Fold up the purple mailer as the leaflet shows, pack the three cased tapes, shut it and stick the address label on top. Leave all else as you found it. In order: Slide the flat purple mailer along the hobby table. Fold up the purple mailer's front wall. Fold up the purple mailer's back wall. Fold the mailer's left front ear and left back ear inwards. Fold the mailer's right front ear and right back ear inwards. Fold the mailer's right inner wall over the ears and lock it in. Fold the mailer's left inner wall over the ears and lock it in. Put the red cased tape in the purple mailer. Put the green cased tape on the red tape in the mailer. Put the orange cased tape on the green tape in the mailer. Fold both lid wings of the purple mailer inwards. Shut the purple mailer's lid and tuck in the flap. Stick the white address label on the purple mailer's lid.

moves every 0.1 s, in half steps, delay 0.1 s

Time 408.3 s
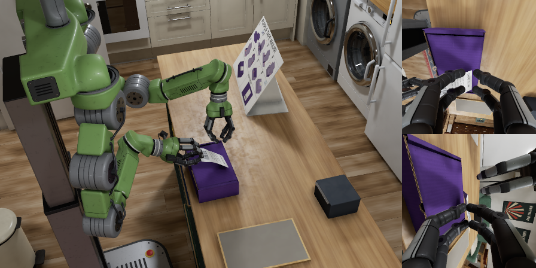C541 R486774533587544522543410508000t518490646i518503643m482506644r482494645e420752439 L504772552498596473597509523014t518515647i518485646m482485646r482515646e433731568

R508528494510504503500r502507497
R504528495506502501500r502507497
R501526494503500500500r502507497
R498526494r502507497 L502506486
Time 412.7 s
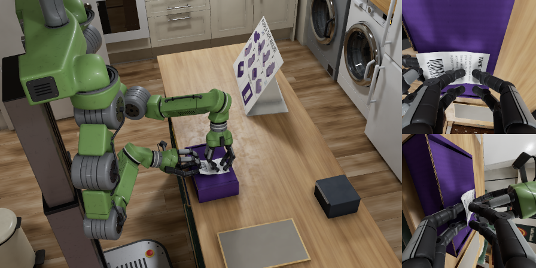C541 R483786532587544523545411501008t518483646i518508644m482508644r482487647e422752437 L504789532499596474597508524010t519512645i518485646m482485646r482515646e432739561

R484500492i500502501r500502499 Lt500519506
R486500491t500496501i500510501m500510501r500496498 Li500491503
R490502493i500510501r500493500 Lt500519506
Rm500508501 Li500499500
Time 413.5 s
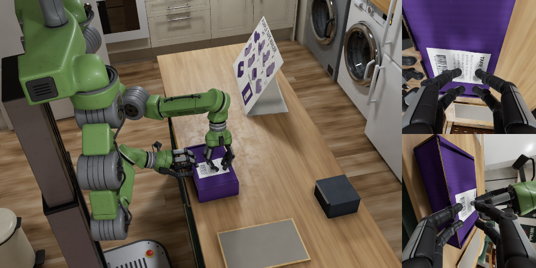C541 R478785531587544523545411501021t518481647i518519647m482519647r482481646e426751435 L504788532500597475597506524027t518522649i518479648m482485646r482515646e431739561

Lt500506501i500505498
Lt500505501
Lt500503500
L500522500498500504500t500501500
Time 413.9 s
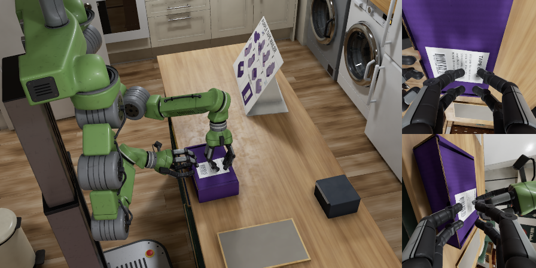C541 R479785531587544523545411501021t518481647i518519647m482519647r482481646e426751435 L504788532500597474597506524022t519522649i518485647m482485646r482515646e431739561

L497536500496500508500t500499500
L493540500t500499501
Lt500500501
Lt500500502
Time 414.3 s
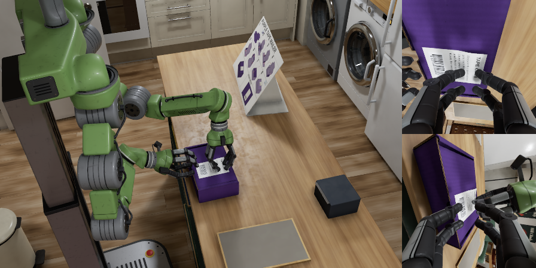C541 R479785531587544523545411501021t518481647i518519647m482519647r482481646e426751435 L505789533500596473597506524017t518518647i518485647m482485646r482515646e432738562

R505502496 L490538497t501500502
Rt500499500i500501500m500501500r500499500 Li500499500m500498501r500502500
R499498496 L490530497
R491492492t500499500i500501500m500501500 L493520498498500507500t502502502i500498500m500497500r500503500
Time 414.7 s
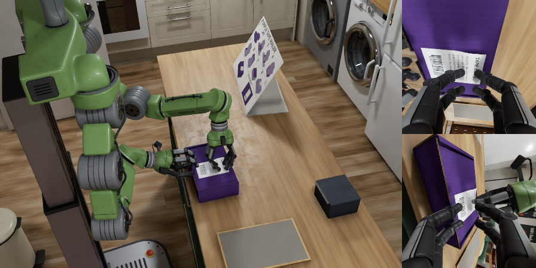C541 R478785531587544523545411501022t518481647i518519647m482519647r482481646e426751435 L505789533501596474597506524016t518517646i518484647m482485647r482515646e432739562

R485482484t500497500i500503500m500503500r500497500 L496512498499500506500t502503501i500498500m500498500
R484474475t500499500i500501500m500501500r500499500 L499506498502500503500t502502501i500499500m500499500r500501500
R488470464499500498500t500495500i500506500m500505500r500495500 L500502500512500503500t501503501i500498500m500498500r500502500
R495470454t500499500i500502500m500501500r500499500 L500500503521502504500i500499500m500499500r500501500
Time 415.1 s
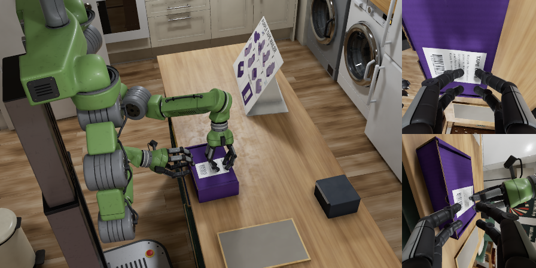C541 R475779526587544523545411501027t518478647i518522647m482522647r482478646e433748431 L505789533499598478597506524020t519519648i518483647m482482647r482518646e433738560

R499472446t500494500i500506500m500506500r500494500e524492489 L501500502526502505500t500504500i500497500m500498500r500502500
R501472442t500499500i500501500m500501500r500499500 L502502499528502504500t499500499i500498500
R505472444t500494500i500506500m500506500r500493500 L502506499522500503500
R504474449t500499500i500501500m500501500r500499500 L502510499514500502500
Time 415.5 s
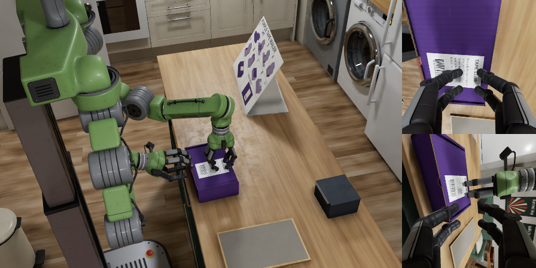C541 R474773516587544524545411502035t518474647i518525647m482525647r482475646e439742423 L505789534496600495597505523025t519521647i518480647m482481647r482519647e435736557

R502482459t500494500i500506500m500507500r500494500 L499516498t500499499
R503488470t500495500i500505500r500495500 L499520498
R501496482i500505500m500505500r500495500 L502520499
Re494534525 L499526498
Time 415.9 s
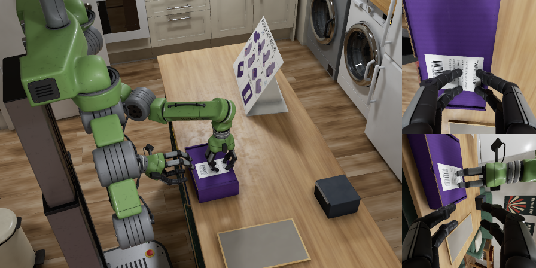C541 R475768509587544523545411502047t518468647i518531647m482531647r482469647e447733418 L505790535496600499597504523022t518519646i518480647m482480647r482519646e436736556

L498526497t500502501r500502501
Lt500503502r500503502
L496520498t500504503r500504502
L496512498r500505502
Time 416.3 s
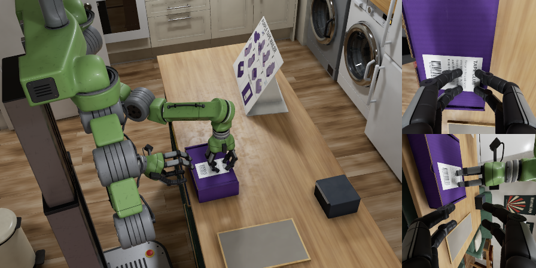C541 R474768508587543523544410502049t518467647i518533647m482533647r482467647e448733417 L505791535498600499597502524021t518518645i518480647m482480647r482517645e436736555

L496504501t500505503r500505502
L497498502
L497498512r500503501
L495500524t500502500r500499500
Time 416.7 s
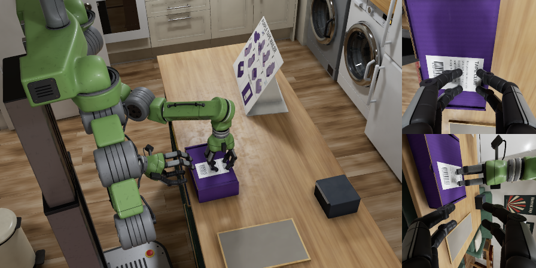C541 R475768508587544523545410501049t518467647i518533647m482533647r482467647e448733417 L504790536496600499597504523026t518522648i518480647m482480647r482522648e435736556

L494508522t500499499r500498499
L496516511t500498499
L500522503t500498499
R501504494 L499528498
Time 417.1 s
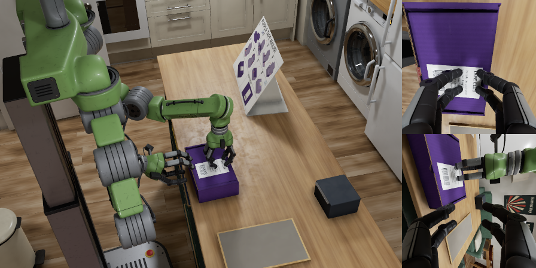C541 R475768508587544523544410501049t518467647i518533647m482533647r482467647e448733417 L504790539497600499597503523024t518520646i518480647m482480647r482520646e434737558

L497528500
hold
L494520499
L494512499
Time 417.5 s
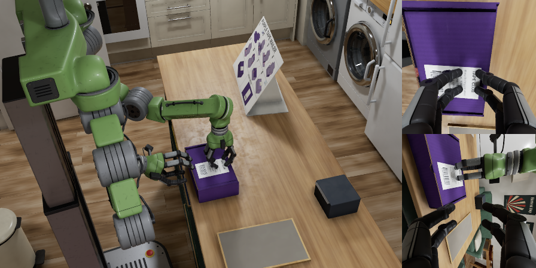C541 R475768508587544523544410502049t518467647i518533647m482533647r482467647e448733417 L504791539498600499597502523023t518519646i518480647m482480647r482519646e434737558

L494504499r500502502
L496494498t501501501
L499492498
hold
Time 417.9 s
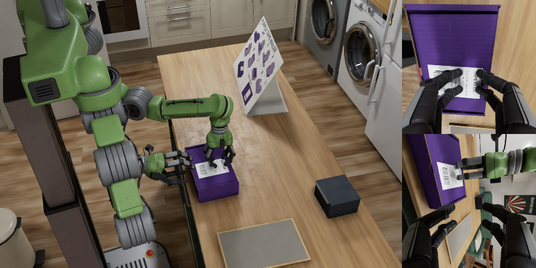C541 R475768508587544523545410502049t518467647i518533647m482533647r482467647e448733417 L503789540496600499597504523024t519520647i518480647m482480647r482521647e434737558

Lr500499499
Lt499499500
hold
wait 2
R496506495
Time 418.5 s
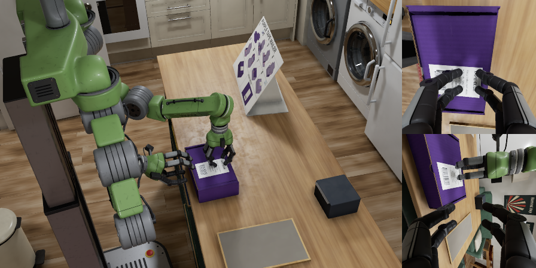C541 R475768508587544523545410502049t518467647i518533647m482533647r482467647e448733417 L503789540496600499597504523023t518520647i518480647m482480647r482520647e434736558

hold
hold
hold
hold
